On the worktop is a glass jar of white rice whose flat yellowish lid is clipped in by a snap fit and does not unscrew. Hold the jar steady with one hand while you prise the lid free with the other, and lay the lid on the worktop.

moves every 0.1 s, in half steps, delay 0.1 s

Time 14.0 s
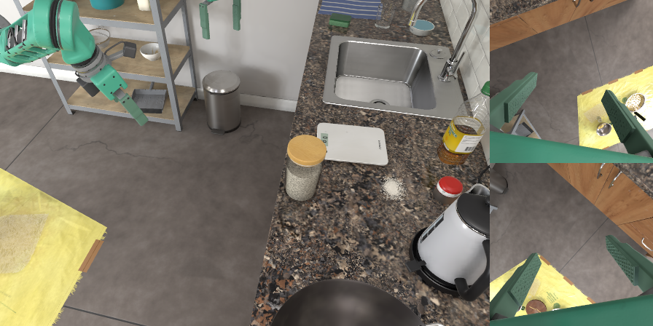C547 R430633418523595522567501426104e343608454 L480628498500598482427487433104e401595553

hold
B500496500
B500486501
B499472503
B499460504
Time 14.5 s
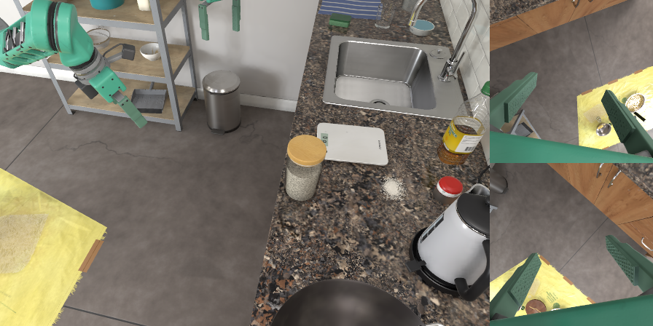C547 R429633413523595522567500426104e342608449 L478628493500598482427487432104e400595548

B499449504
B499442505
B498438505
B498439505
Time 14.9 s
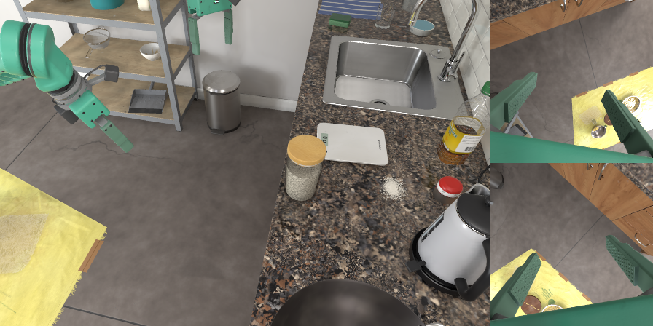C547 R425633393523595522568500427104e338608432 L474628474500598481428487432104e395595532

B499442505
B499447505
B499458504
B499470503
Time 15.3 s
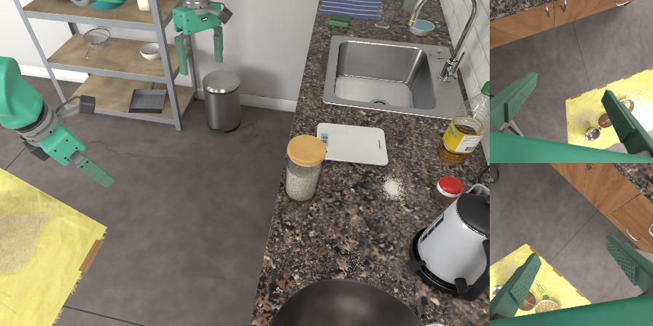C547 R420633369523595522569500428104e333608403 L468628450500598481429487430104e388595504

B500484501
hold
hold
hold
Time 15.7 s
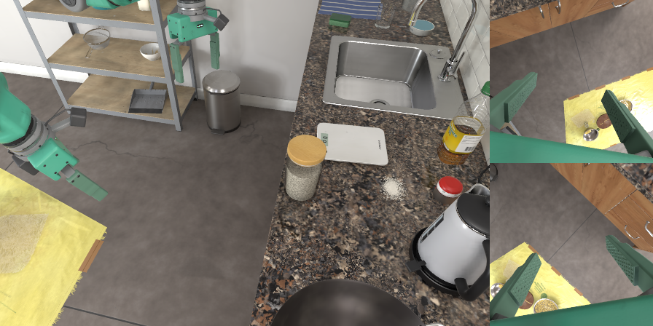C547 R420633365523595523570501428104e332608399 L467628447500598482429487430104e387595500

hold
hold
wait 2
R500506500 L500506500
R500512500e500512500 L500512500e500512500
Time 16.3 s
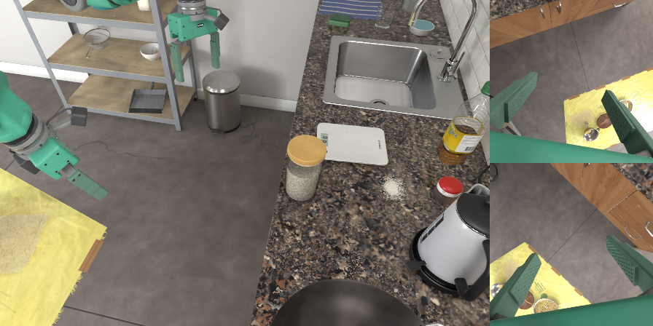C547 R420633365523595523570500428104e332608399 L467628447500598482429487430104e387595500

R500520500e500522500 L500520500e500522500
R500526500e502530499 L500526500e500530500
R500532500e500534500 L500532500e500534500
R500540500e500540500 L500540500e500540500
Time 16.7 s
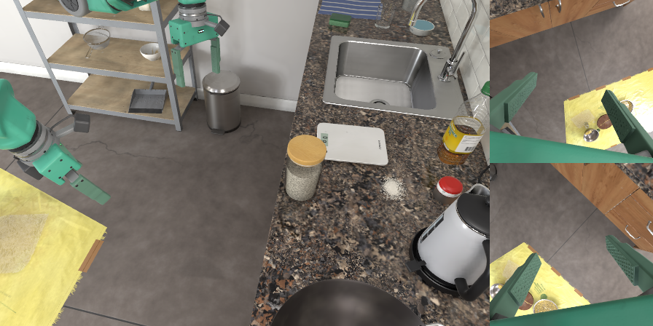C547 R420638365523595523570500428104e332613399 L467634447500598482429487430104e387601500

R500548500e500544500 L500548500e500544500
R500554500e498548501 L500554500e498548501
R500556500e498550501 L500556500e498550501
R500552500e498550501 L500552500e500550500
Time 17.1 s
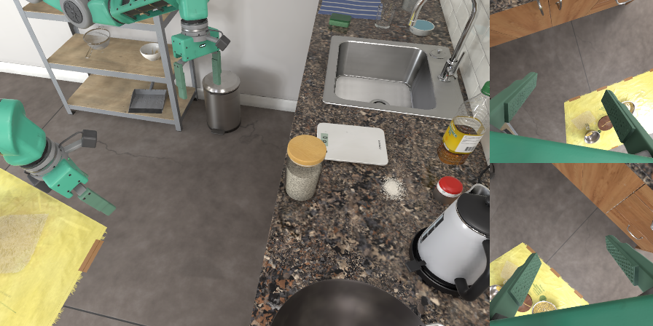C547 R420647365523595523570500428104e332620399 L467642447500598482429487430104e387607500

R500550500e500550500 L500550500e500550500
R500548500e500548500 L500548500e500550500
R500548500e500548500 L500546500e500548500
R500546500e500548500 L500546500e500546500
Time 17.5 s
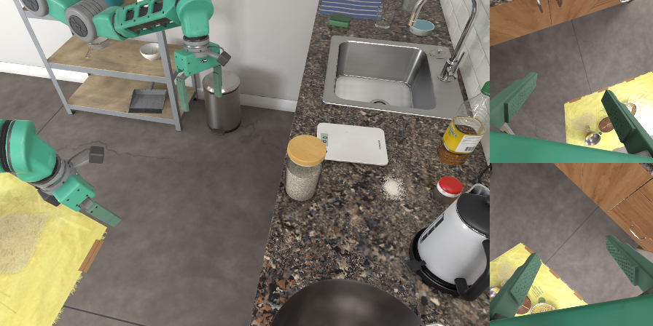C547 R420657365523595523570501428104e332630399 L467653447500598482429487430104e387617500

R500546500e500548500 L500546500e500546500
R500548500e500548500 L500550500e500548500
R500546500e500546500 L500546500e500548500
R500546500e500546500 L500546500e500546500
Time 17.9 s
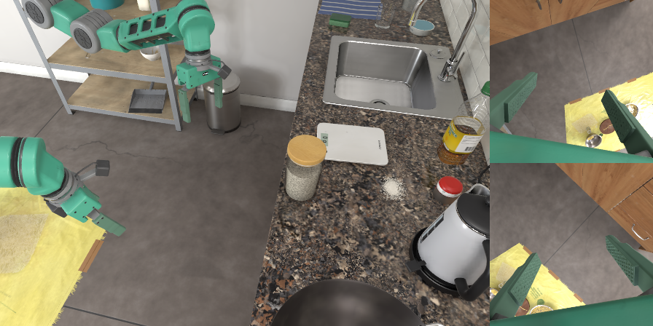C547 R420668365523595523570501428104e332641399 L467663447500598482429487430104e387629500

R500544500e500546500 L500544500e500546500
R500548500e500548500 L500548500e500548500
R500548500e500548500 L500546500e500548500
R500546500e500546500 L500544500e500546500
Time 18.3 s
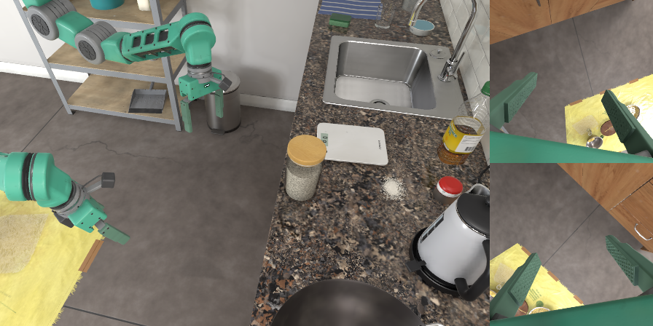C547 R420677365523595523570501428104e332651399 L467672447500598482429487430104e387638500

R500546500e500546500 L500546500e500546500
R500546500e500546500 L500548500e500546500
R500546500e500546500 L500546500e500546500
R500544500e500546500 L500544500e500546500
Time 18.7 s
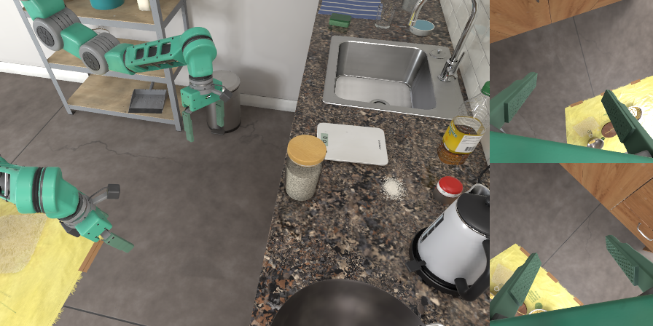C547 R420686365523595523570500428104e332660399 L467681447500598482429487430104e387647500

R500548500e500546500 L500548500e500546500
R500546500e500546500 L500548500e500546500
R500546500e500546500 L500546500e500546500
R500546500e500546500 L500544500e500546500
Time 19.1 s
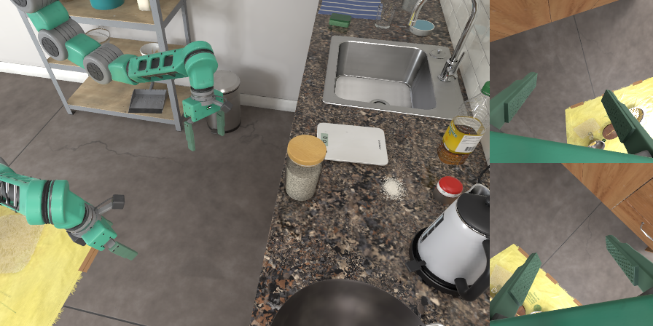C547 R420695365523595523570501428104e332669399 L467690447500598482429487430104e387656500

R500546500e500546500 L500544500e500546500
R500546500e500546500 L500546500e500546500
R500544500e500546500 L500544500e500544500
R500544500e500544500 L500546500e500544500
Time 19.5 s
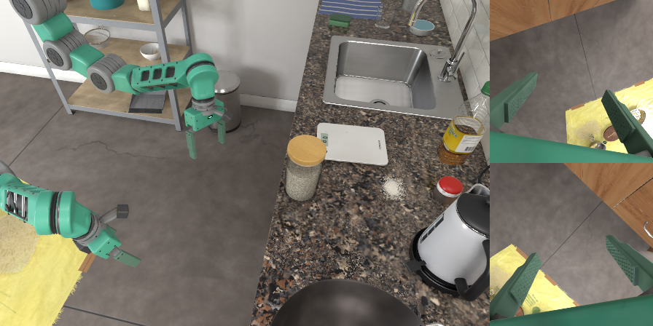C547 R420704365523595523570500428104e332678399 L467699447500598482429487430104e387665500

R500540500e500542500 L500542500e500542500
R500542500e500542500 L500544500e500544500
R500542500e500542500 L500542500e500542500
R500544500e500542500 L500542500e500542500
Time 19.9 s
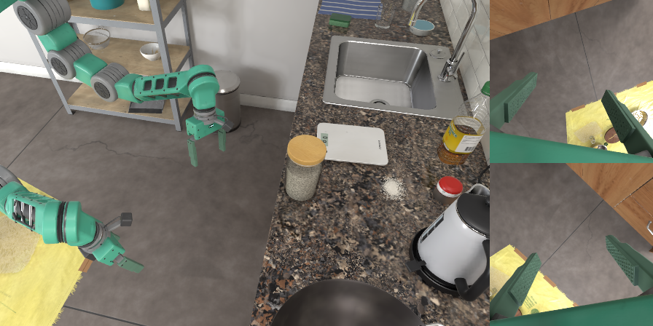C547 R420712365523595523570500428104e332686399 L467708447500598482429487430104e387674500

R500542500e500542500 L500540500e500542500
R500542500e500542500 L500540500e500542500
R500540500e500542500 L500540500e500542500
R500542500e500542500 L500542500e500542500
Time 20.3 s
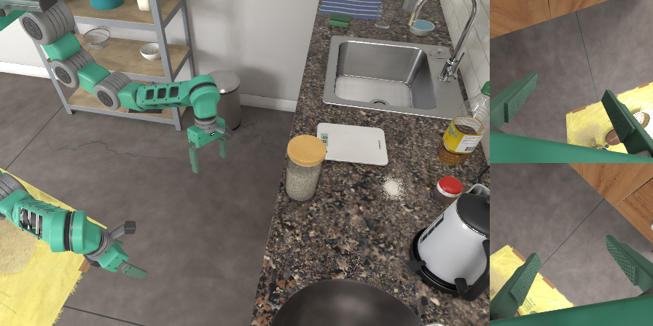C547 R420720365523595523570500428104e332694399 L467716447500598482429487430104e387682500

R500542500e500542500 L500544500e500542500
R500542500e500542500 L500542500e500542500
R500538500e500540500 L500538500e500540500
R500534500e502538499 L500532500e502538499
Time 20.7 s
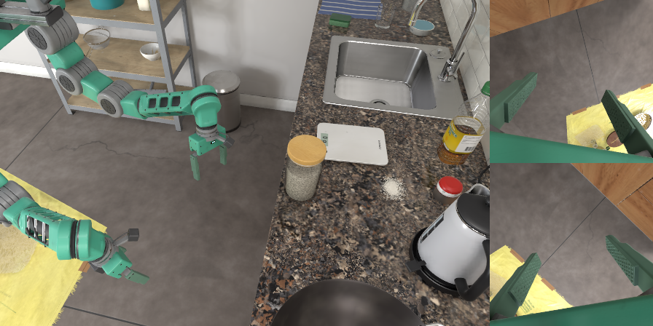C547 R420728365523595523570501428104e332701399 L467723447500598482429487430104e387688500

R500526500e502534499 L500526500e502534499
R500520500e502526499 L500520500e502526499
R500512500e502514499 L500514500e500514500
hold
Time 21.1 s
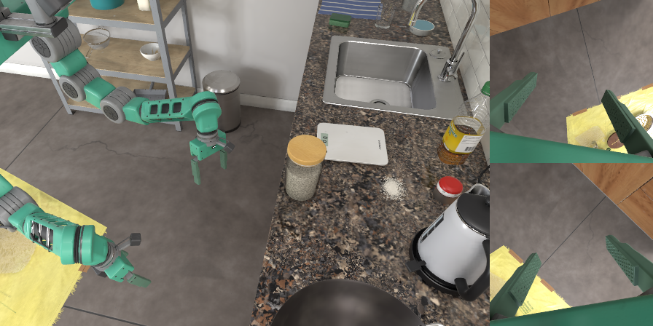C547 R420733365523595523570500428104e332708399 L467728447500598481430487430104e387695500

hold
hold
R519490501499504498500 L512496497500496494500
R540474504499510496500 L523488494498492486500
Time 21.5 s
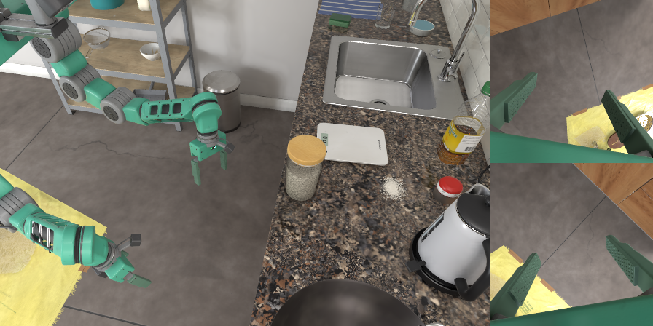C547 R421732366523595522569500427104e332708399 L468728447501598482430488430104e387695500

R568454509498518492500 L541476489497488474500
R585442511497524490500 L551472489496484468500
R595434515497526488500 L557466487495482464500
R595434515498526486500 L556462485492482463500
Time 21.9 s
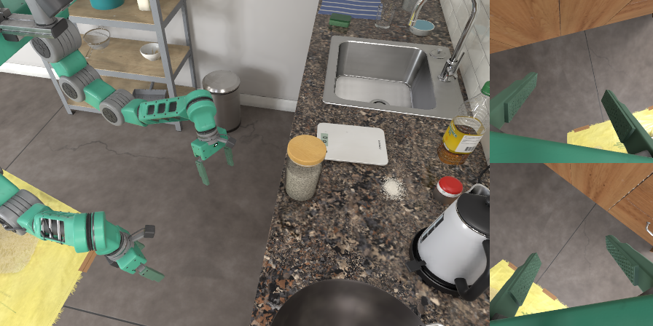C547 R436722368531594517558496418104e342706396 L477723445522596481436499423104e385698499

R595432515498526484500 L556460485490484463500
R593430517500526484500 L554458484490484463500
R594430519500524484500 L554456484489484464500
R594428519502524483500 L551452483488486462500
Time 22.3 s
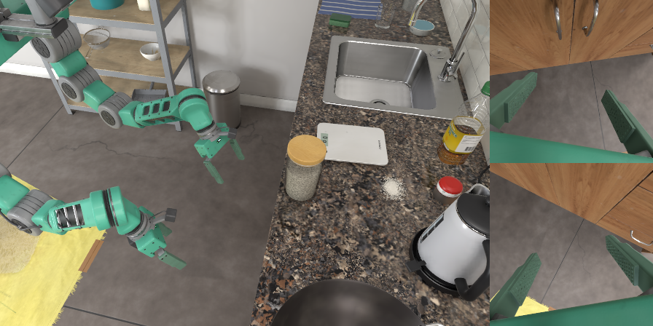C547 R454708371543590510542490410104e353703394 L488714442547586479446509416104e384700499

R592426520502524483500 L549454481486486462500
R588426523504524483500 L546452480485488465500
R587426523503522481500 L546450480483488465500
R587424525503522481500 L546444478482488463500
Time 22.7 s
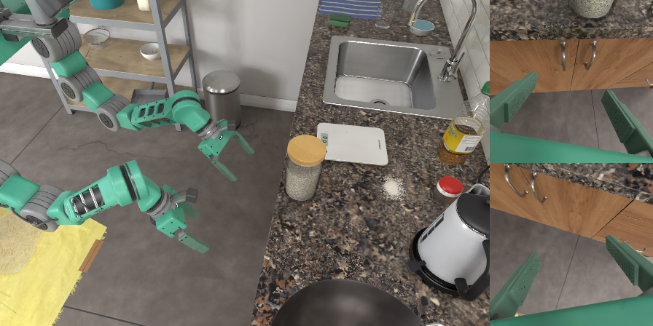C547 R472694375554584504526488404104e365697394 L497705438568569476457512411104e382703498

R587422525505522480500 L542446479482490463500
R586422527507522480500 L540444477480492464500
R584422528507522480500 L537442476480492464500
R582420530507522480500 L537438474478494464500
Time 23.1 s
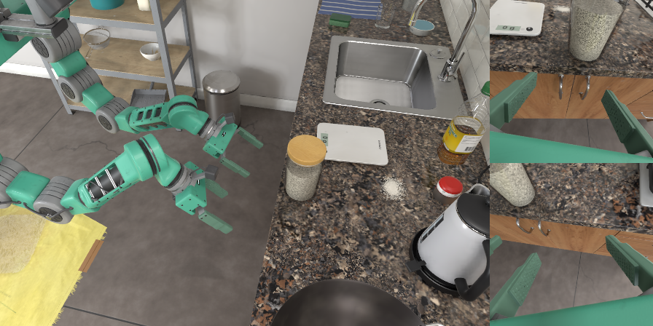C547 R489678381564576499510490401104e376689396 L505694434584547474465510407104e381705497

R580418531507520480500 L533438475478494464500
R578420529509520479500 L529440476479496466500
R569428528510516481500 L523446476480498470500
R558438524508514483500 L519454478483498473500
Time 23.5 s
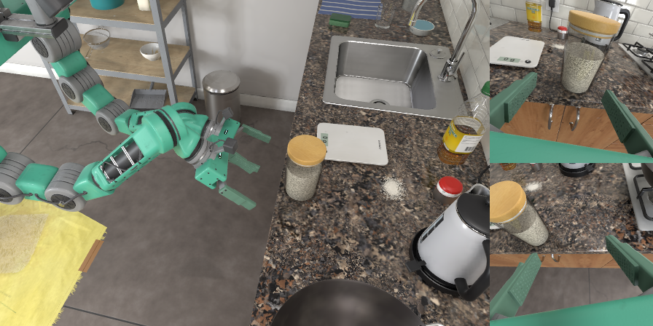C547 R503664386572569494497495400104e383682399 L511683429592526472470505405104e381705496

R544454518507510488500 L515466486486498479500
R531466515504508491500 L512474489490500484500
R516482506
R507492502501502498500
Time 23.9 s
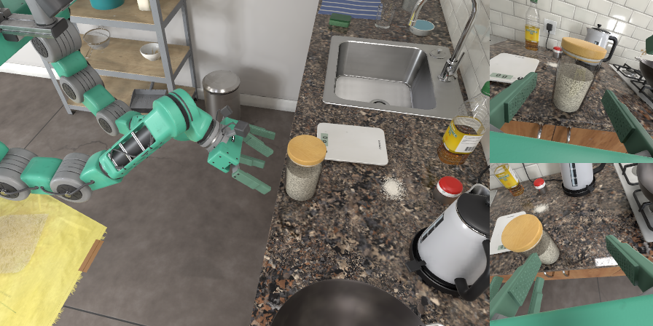C547 R511655390577563492490500401104e388674401 L513676426595511471470500404104e382705495

hold
hold
hold
R501500502 L513512495
R502502508 L526526487501500502500
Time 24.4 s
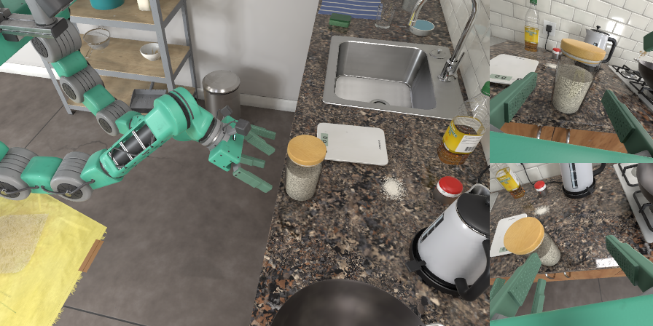C547 R511655390577563492489500401104e388674401 L513676426595511471470500404104e382705495

R507502519 L544544478502500506500
R514504531499498498500 L553552472502500508500
R520504544 L562560469502500508500
R522506552499496498500 L564558469502500506500
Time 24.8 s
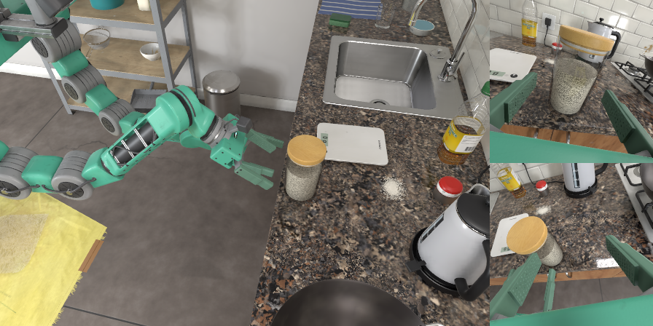C547 R513656393578563492490500401104e389674403 L521684423595514471471500404104e386702493

R523504556499496498500 L569548470501500504500
R525506558499496498500 L571534471501500504500
R525506558 L564520477
R523506556499496498500 L555510482
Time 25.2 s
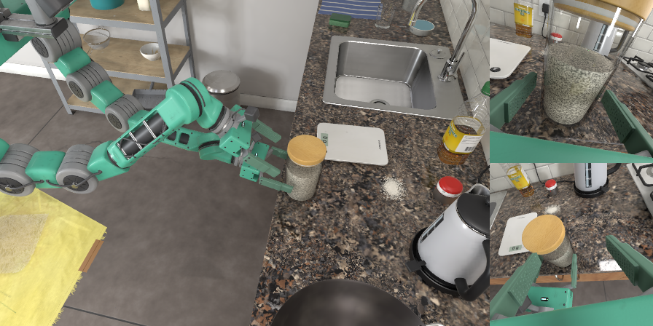C547 R518657405579562494492500400104e391672408 L536694416594517471471500404104e399689486

R519504551 L538508488
R517506541499498498500 L525504492
R514502531499498498500 L511502495
R510504524
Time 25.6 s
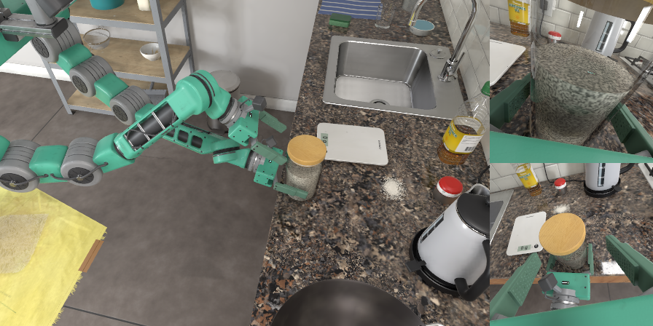C547 R521658414579561495494500400104e392671412 L543695414594518471471500404104e403682484

R505502513
hold
hold
hold
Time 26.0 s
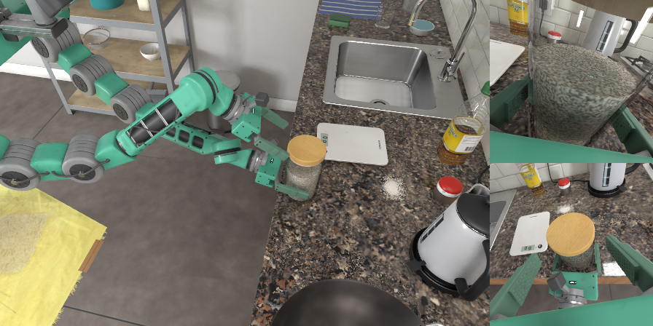C547 R523658417580560495495500400104e392670413 L543695414594518471471500404104e404680483

L500500500500500500481
hold
hold
hold
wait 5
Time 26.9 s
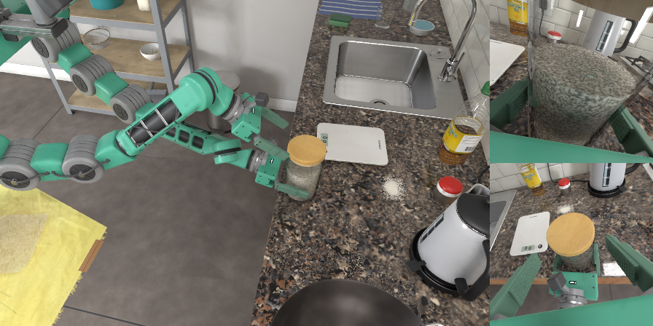C547 R523658417580560495495500400104e392670413 L543695414594518471471500404099e404680483

hold
hold
hold
R512510499501500498500
